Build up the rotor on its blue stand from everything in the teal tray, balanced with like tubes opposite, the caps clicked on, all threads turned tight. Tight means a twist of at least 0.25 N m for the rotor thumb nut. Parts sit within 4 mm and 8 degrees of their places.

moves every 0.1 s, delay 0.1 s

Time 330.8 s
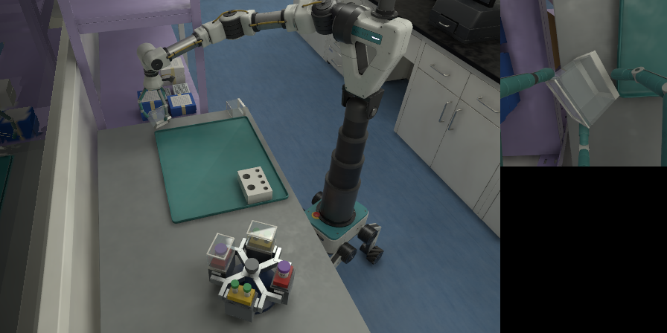C542 R394744615500600500474500404089t500448700i543525700m456526700e482649639

R504481498
Rm501499500
hold
hold
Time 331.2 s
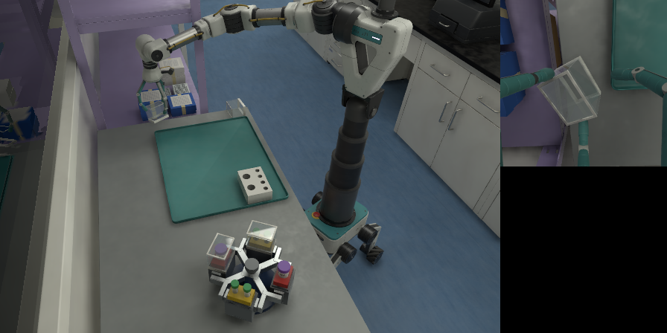C542 R394737614500600501474500404089t500448700i543525700m455526700e482646641

R503494500t500503500i498499500m504497500
R503491500t500510499i490494499m512493499
R502491500t500517498i481489497m521487497
R502494500t500521497i478487495m525483495
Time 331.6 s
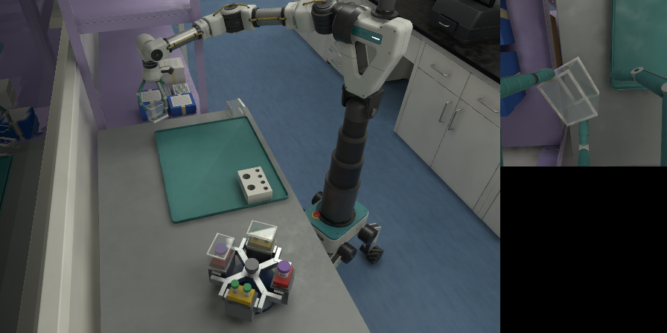C542 R394736614500600501474500404085t500450700i540523700m457526700e483645642

Rm521480495
Rt500525496i488493497m523473494
Rm520471494
Rt500524497i496498500m520470495
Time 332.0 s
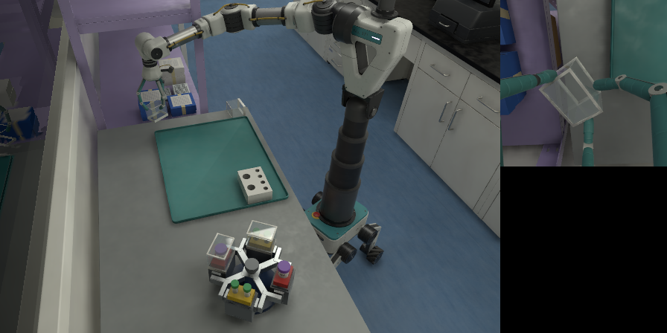C542 R394735614500600500474500404064t500453699i518510695m463530699e483645642

B502504500
Rm520469494 B506513500
B511525500
B515535500
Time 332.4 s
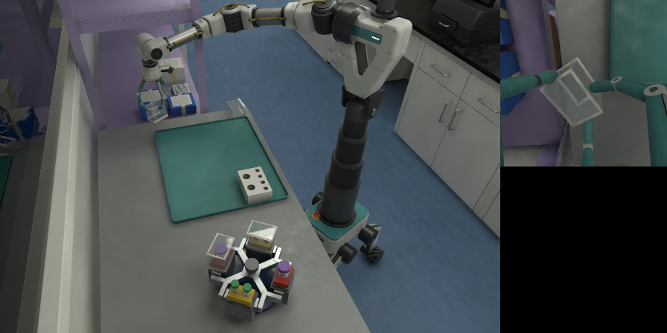C542 R394736613500600500473500404061t500454699i514508695m462530699e483645640

Rm520468494 B519543500
B522550501
B525556501
R503498499m520467494 B526560500
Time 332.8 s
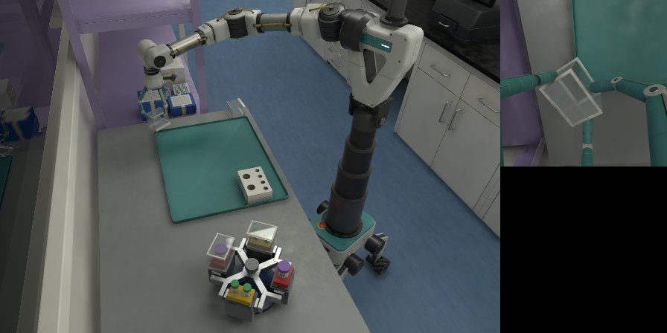C542 R401735594500600500474500404061t500454699i514508695m462530699e489644623

B528562500
B528562501
B528561501
B526559500
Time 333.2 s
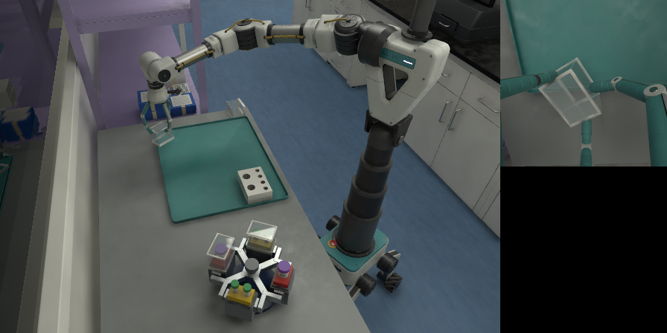C542 R410734566500600501474501404062t500453699i514508695m460528700e498645595

Rm520468494 B525556500
B522550501
R501499501 B519542501
B515533500
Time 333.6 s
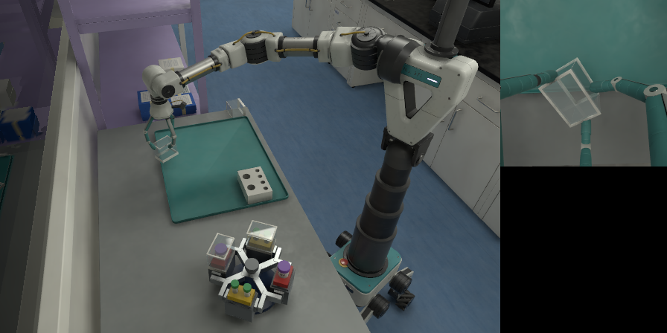C542 R418734542500600501474501403062t500453699i514508695m459528700e506645570

B511524500
B506514500
hold
hold
